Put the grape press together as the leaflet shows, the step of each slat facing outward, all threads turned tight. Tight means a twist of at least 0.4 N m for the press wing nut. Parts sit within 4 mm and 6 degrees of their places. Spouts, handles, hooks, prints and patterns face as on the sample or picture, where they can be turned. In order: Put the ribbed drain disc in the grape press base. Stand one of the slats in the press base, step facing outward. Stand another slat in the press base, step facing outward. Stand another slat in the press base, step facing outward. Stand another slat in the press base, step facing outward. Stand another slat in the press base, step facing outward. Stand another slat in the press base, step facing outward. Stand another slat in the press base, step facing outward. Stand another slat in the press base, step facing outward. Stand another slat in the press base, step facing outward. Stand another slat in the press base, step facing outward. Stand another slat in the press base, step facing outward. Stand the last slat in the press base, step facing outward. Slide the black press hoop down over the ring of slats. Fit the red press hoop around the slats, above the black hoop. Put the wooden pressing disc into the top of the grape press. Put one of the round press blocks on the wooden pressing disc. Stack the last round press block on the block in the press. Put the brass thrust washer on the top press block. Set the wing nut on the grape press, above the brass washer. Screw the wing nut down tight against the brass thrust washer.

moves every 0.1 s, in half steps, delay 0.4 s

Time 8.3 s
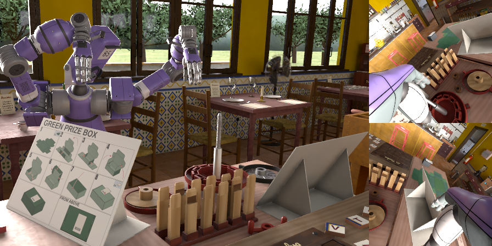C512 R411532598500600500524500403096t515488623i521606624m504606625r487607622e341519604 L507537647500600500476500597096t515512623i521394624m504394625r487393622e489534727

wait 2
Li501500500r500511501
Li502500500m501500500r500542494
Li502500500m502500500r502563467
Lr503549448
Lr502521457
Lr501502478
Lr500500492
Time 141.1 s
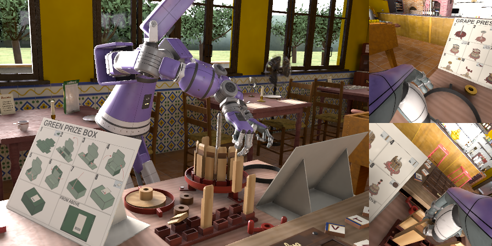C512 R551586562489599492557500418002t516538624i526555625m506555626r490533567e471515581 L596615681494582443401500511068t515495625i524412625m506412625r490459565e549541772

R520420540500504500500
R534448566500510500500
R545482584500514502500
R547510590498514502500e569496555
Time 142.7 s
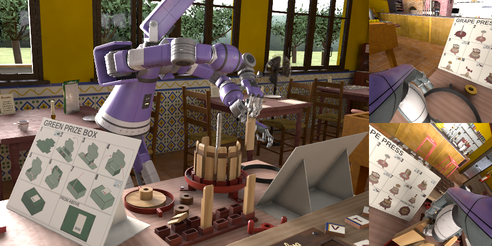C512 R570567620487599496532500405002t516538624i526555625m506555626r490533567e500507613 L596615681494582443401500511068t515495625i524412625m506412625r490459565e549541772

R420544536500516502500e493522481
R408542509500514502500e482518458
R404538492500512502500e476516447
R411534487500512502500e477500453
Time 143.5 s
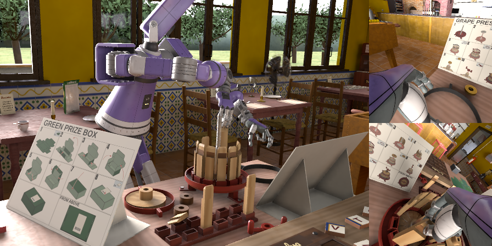C512 R544584641487599498512500401002t516538624i526555625m506555626r490533567e501523612 L596615681494582443401500511068t515495625i524412625m506412625r490459565e549541772

hold
hold
R502502502
R502506502498498502500e505492509
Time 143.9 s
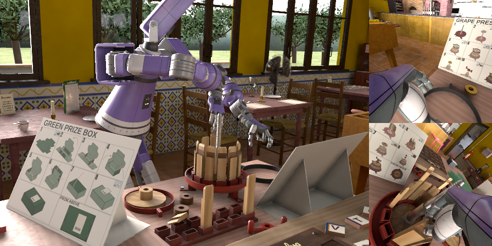C512 R537589640486599499508500400002t516538624i526555625m506555626r490533567e499521609 L596615681494582443401500511068t515495625i524412625m506412625r490459565e549541772

R502508502e505496509
R500504502498498502500e503508506
R500502500498498502500e500510502
hold
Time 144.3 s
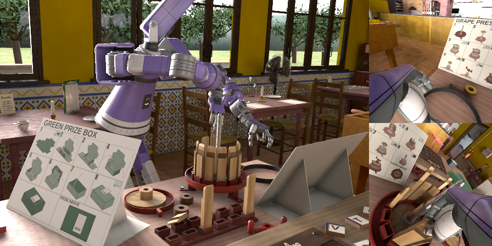C512 R537589640485599498508500400002t516538624i526555625m506555626r490533567e499521609 L596615681494582443401500511068t515495625i524412625m506412625r490459565e549541772

hold
hold
R500504500
R500508500
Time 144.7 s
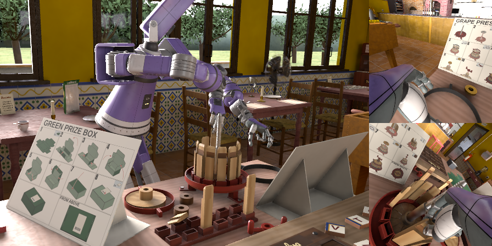C512 R537590640484599497509498400002t516538624i526555625m506555626r490533567e500521610 L596615681494582443401500511068t515495625i524412625m506412625r490459565e549541772

R500512500
R500514500e500520498
R500520500e500526498
R500526500e498530500
R500528500e498528502
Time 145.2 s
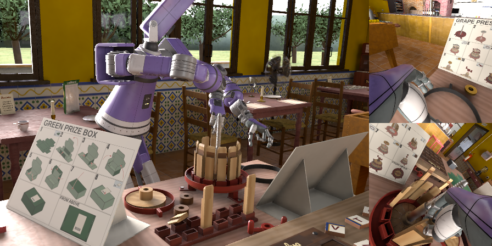C512 R537591640484599497509498400002t516538624i526555625m506555626r490533567e500522610 L596615681494582443401500511068t515495625i524412625m506412625r490459565e549541772

R500526500
R500518500
hold
hold
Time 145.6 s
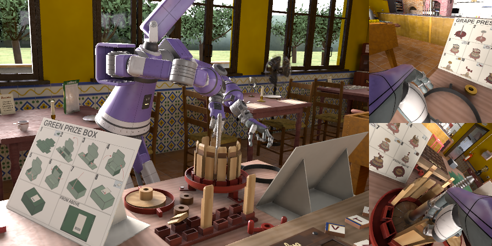C512 R537595640484599497509498400002t516538624i526555625m506555626r490533567e500527610 L596615681494582443401500511068t515495625i524412625m506412625r490459565e549541772

hold
Rt502522491i497490496m499489494
R500500500t500499500i500499500m500499500
R500498500i500501500m500501500
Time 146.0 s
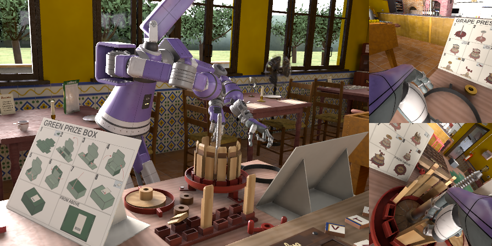C512 R537599640484599497509498400002t516538624i526555625m506555626r490533567e500530610 L596615681494582443401500511068t515495625i524412625m506412625r490459565e549541772

R500494500t500499500i500502500m500502500
R500482500i500503500m500502500
R494466501t500499500i500503500m500502500
R466456501500498500500t500492500i500508500m500508500r500503500e496446486
R436454501498494502500t500489500i499511500m500511499r500504500e491414483
R409468501499492504500i498508500r500505500e486412486
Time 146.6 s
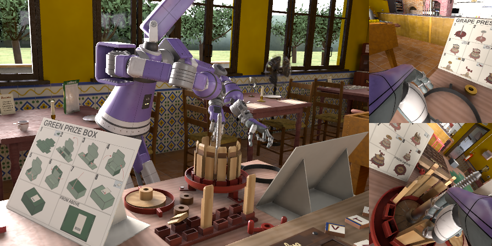C512 R537598640484599497509498400007t515535625i526557625m506557626r490533567e500529610 L596615681494582443401500511068t515495625i524412625m506412625r490459565e549541772

R395484499499490504500r500504500e482422488
R392494481499490506500i499501500e474446475
R401496460499490506500r500502500e463468457
R429496429499488506500
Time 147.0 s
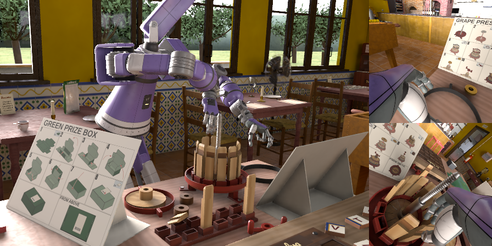C512 R528589641484599496513498401025t515527625i525567625m506567625r490536567e499519608 L596615681494582443401500511068t515495625i524412625m506412625r490459565e549541772

R454496406499488506500
R479496394499490506500
R494496392499490504500
R505496392499490504500
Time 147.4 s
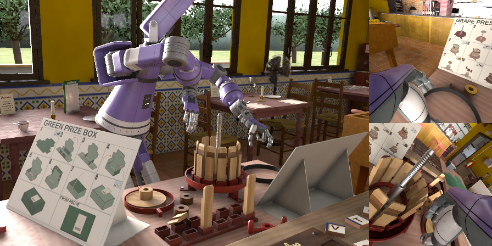C512 R506587635481598493521497402030t515524625i524569625m506569625r490540567e493507602 L596615681494582443401500511068t515495625i524412625m506412625r490459565e549541772

R509496392499490504500
R512496389499490504500
R517496392498490502500e422510465
R523498392498490502500e426524466
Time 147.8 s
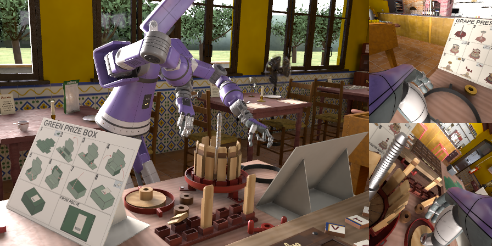C512 R502586612478597491529498404030t515524625i524569625m506569625r490540567e475503586 L596615681494582443401500511068t515495625i524412625m506412625r490459565e549541772

R525500391498490502500e435538471
R527500393498490502500
R531496392496490503500e468524488
R531496396496490503500e477522491
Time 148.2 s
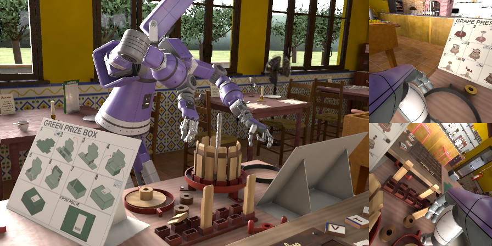C512 R505585588476597489536498407030t515524625i524569625m506569625r490540567e457502577 L596615681494582443401500511068t515495625i524412625m506412625r490459565e549541772

R531500394498490502500
R531500394498490502500
R531498392498490502500
R533500396498490502500
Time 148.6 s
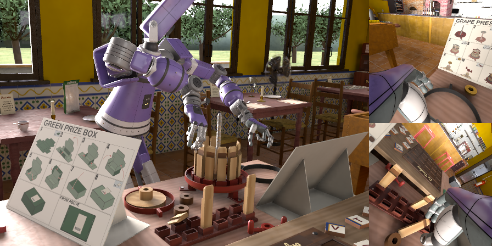C512 R511585564474596486543499410030t515524625i524569625m506569625r490540567e446508572 L596615681494582443401500511068t515495625i524412625m506412625r490459565e549541772

R532506400498488502500e533510505
R530530413498488502500
R525554434498488502500
R515558463498490502500
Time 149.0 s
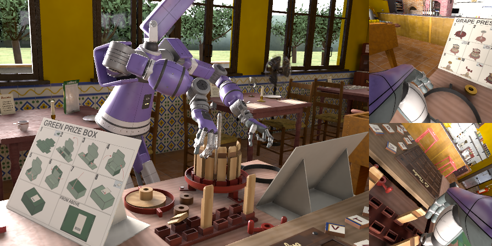C512 R516585541473595484549500413030t515524625i524569625m506569625r490540567e445512572 L596615681494582443401500511068t515495625i524412625m506412625r490459565e549541772

R508546489
R505526503
hold
hold
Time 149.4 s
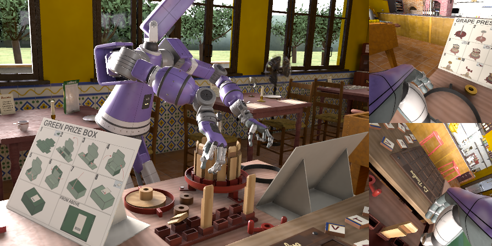C512 R521592523471594481556501417030t515524625i524569625m506569625r490540567e453517573 L596615681494582443401500511068t515495625i524412625m506412625r490459565e549541772

hold
hold
hold
R502512500t500506500i500495500m500495500
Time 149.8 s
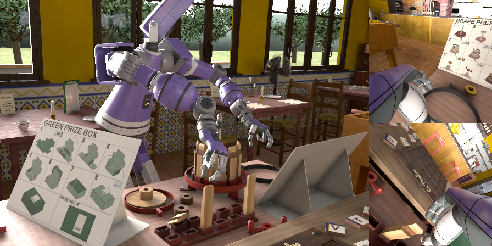C512 R522597523471594480557500418030t515524625i524569625m506569625r490540567e455521573 L596615681494582443401500511068t515495625i524412625m506412625r490459565e549541772

R502524500
R500534500t500506500i500495500m500495500
R500538498500502500500t500505500i500495500m500495500
R500536500t500504500i500495500m500495500
R502528500t500505500i500495500m500495500
R502516500t499505500i500495500m500495500
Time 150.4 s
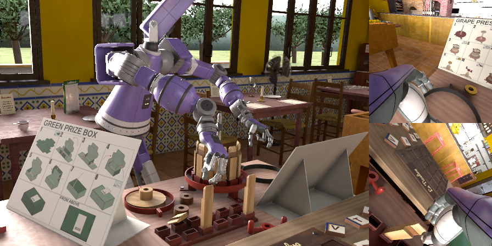C512 R522599523472594480557500418022t515528625i524565625m506565625r490540567e456522574 L596615681494582443401500511068t515495625i524412625m506412625r490459565e549541772

Rt499505500i500495500m500495500
Ri500494500m500495500
Rt501509497i499496498m500497498r500500499
Rt503525489i497490495m499490494r500500497
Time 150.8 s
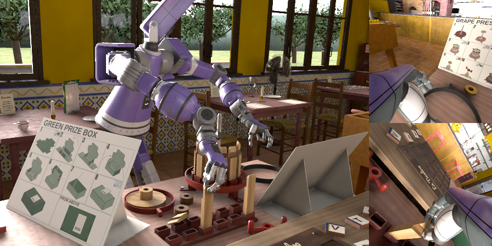C512 R522607523471594481557500418011t516534625i524559625m506559625r490540567e458527574 L596615681494582443401500511068t515495625i524412625m506412625r490459565e549541772

Rt506539479i496484492m498484490
Rt506540476i496480490m498481488r500500497
Ri495479490m497480489r500500497
Rt505539477r500494500
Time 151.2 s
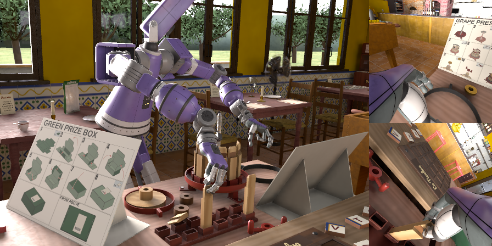C512 R522607523471594481557500418005t515535625i524555626m507556626r490540566e458527575 L596615681494582443401500511068t515495625i524412625m506412625r490459565e549541772

Rr500495500
Rr500496501
Ri493480490
hold
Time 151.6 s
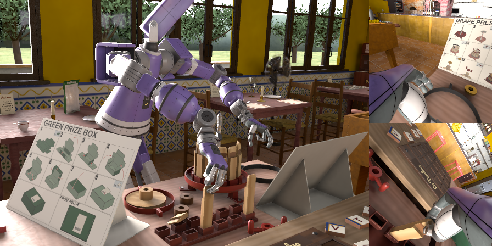C512 R522607522471594481557500418002t516539624i523556625m507556625r490540562e458527575 L596615681494582443401500511068t515495625i524412625m506412625r490459565e549541772

hold
hold
hold
hold
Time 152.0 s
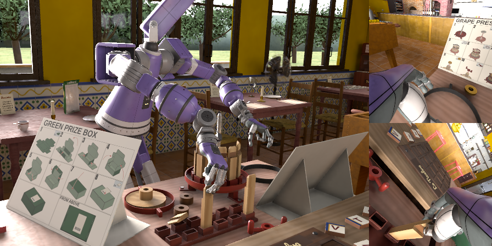C512 R522607522471594480557500418002t515538624i525555625m505556625r490535563e458527575 L596615681494582443401500511068t515495625i524412625m506412625r490459565e549541772

hold
R500484500
R500462500e493472497
R500432500e485456494
R500408500e479450493
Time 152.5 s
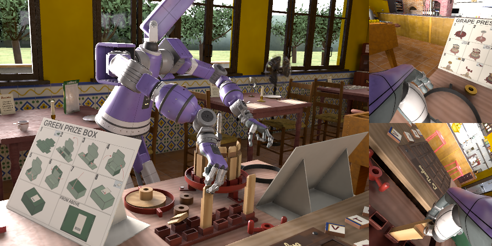C512 R522607522471594481557500418002t515539624i522556625m505555625r490535563e458527575 L596615681494582443401500511068t515495625i524412625m506412625r490459565e549541772

R500394500e477448495
R500390500e480446499
R500392500e482452501
R501392504e484456502
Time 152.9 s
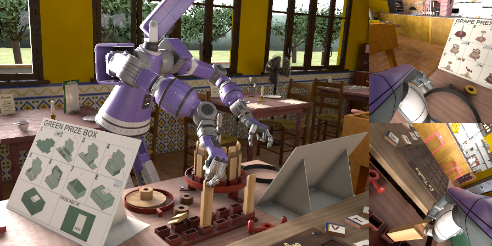C512 R522599522472594480557500418002t515539624i522556625m505555625r490535563e456522574 L596615681494582443401500511068t515495625i524412625m506412625r490459565e549541772

R499402522500498500500e482458503
R498418545500494500500e474456504
R496450573500490500500
R498478597500486502500
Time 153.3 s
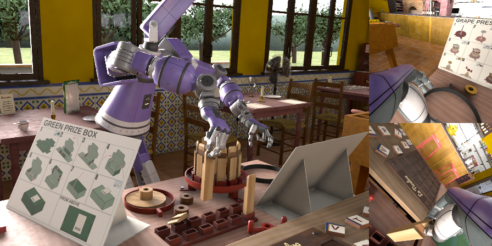C512 R522576522472594480557500418002t515539624i522556625m505555625r490535563e451511573 L596615681494582443401500511068t515495625i524412625m506412625r490459565e549541772

R498490609500484502500
R498494609502486500500e484480504
R496494612502486500500
R496492612502484502500
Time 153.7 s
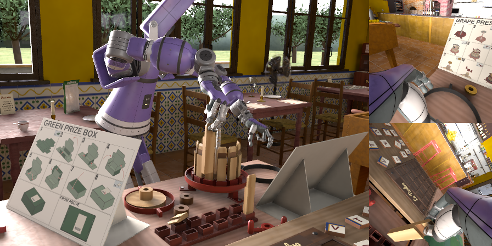C512 R522559532473594479560500420002t515539624i522556625m505555625r490535563e446502574 L596615681494582443401500511068t515495625i524412625m506412625r490459565e549541772

R498494609502484502500
R500494609502486500500
R498494613500484500500e524476513
R496492612500484502500e531474516
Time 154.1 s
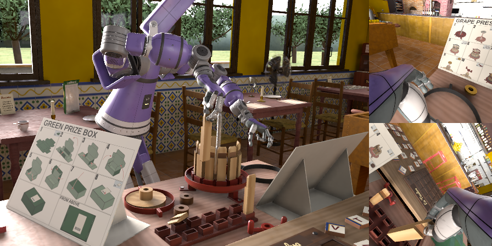C512 R521557556475594476569499428002t515539624i522556625m505555625r490535563e442498574 L596615681494582443401500511068t515495625i524412625m506412625r490459565e549541772

R496492610502486502500e537474519
R498494611502484502500e544474522
R498490609500484500500e548472527
R495494608502486500500e553474533
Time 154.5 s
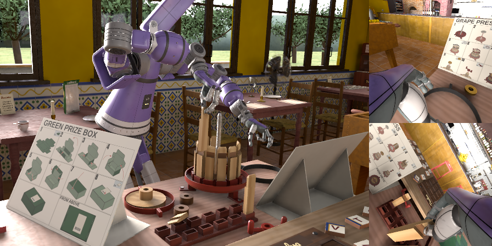C512 R521555580479594473577499437002t515539624i522556625m505555625r490535563e445495576 L596615680494582443401500511068t515495625i524412625m506412625r490459565e549541772

R496492610502486500500
R497498604500484502500
R498532583500488502500
R500566557502492500500
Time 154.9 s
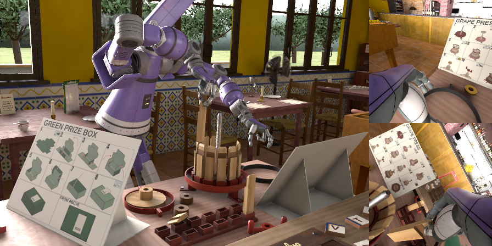C512 R521553603481594470584500446002t515539624i522556625m505555625r490535563e454489581 L596615681494582443401500511068t515495625i524412625m506412625r490459565e549541772

R500592526e555542514
R499602506e548552507
R498608500e543562506
R500602500
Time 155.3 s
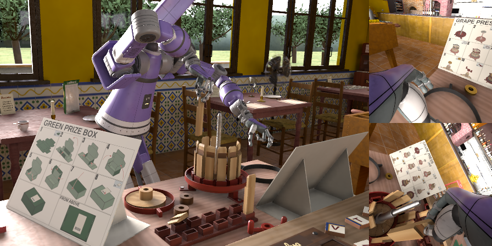C512 R520555625484594469589500455002t515539624i522556625m505555625r490535563e468485589 L596615681494582443401500511068t515495625i524412625m506412625r490459565e549541772

R500572500
R500548500
R500524500
hold
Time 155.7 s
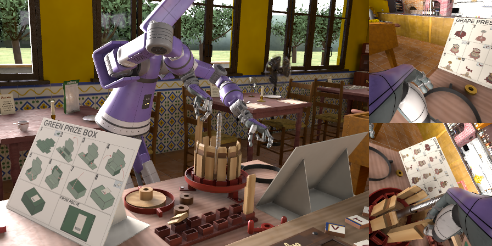C512 R520577629485594469590500457002t515539624i522556625m505555625r490535563e479497591 L596615681494582443401500511068t515495625i524412625m506412625r490459565e549541772

hold
hold
R498502500500496500500
R498506502500494498500
